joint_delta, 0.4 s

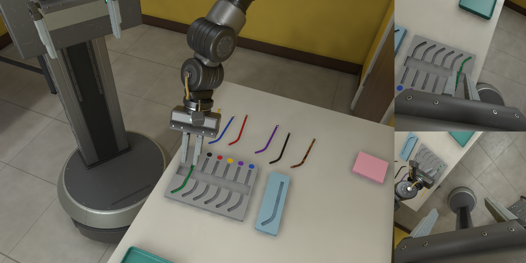R joints 158 1 -138 102 -29 58 -166, 452 -72 1187, 0 0 -100, 0 -100 0, 110. L joints 104 20 -123 105 -37 -9 125, 567 73 872, 29 -35 -89, -74 -68 2, 18. Torso joints 687. Camera 1006 -189 1514, -57 37 -73, 54 84 0

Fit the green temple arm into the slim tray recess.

R500501500501500499500500 L455509483486565470403500
